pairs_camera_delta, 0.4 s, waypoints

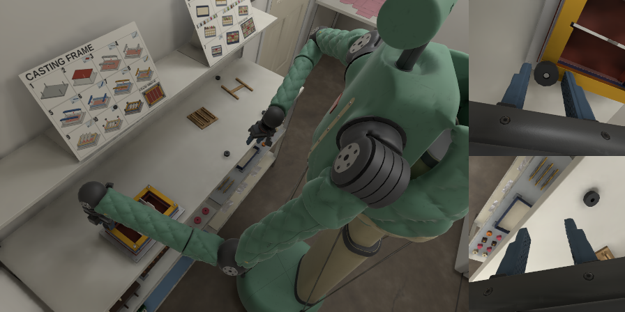R 89 -68 1477, -35 45 82, -89 12 -45, 45. L -478 252 1180, -11 61 78, 90 40 -19, 39. Base. Camera 2027, 12 -62 -78

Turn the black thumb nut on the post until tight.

R: position x=+0 y=+0 z=+0 | L: position x=+0 y=-1 z=+0 rotation rx=+5.2 ry=-31.3 rz=-38.9 grip=-4 | base forward=+0 left=+0 turn_left=+0.0
